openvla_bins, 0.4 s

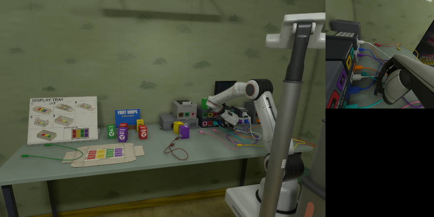R 501 151 1495, 8 76 64, 97 8 -23, 0, tips 26 58 155, 29 74 157, 9 62 95, -14 58 85, -30 57 76. Base. Camera 1391, 1 -96 -27

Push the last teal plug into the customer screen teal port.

128 127 127 128 128 128 1 128 128 128 128 128 128 128 129 126 127 130 126 127 129 126 128 128 128
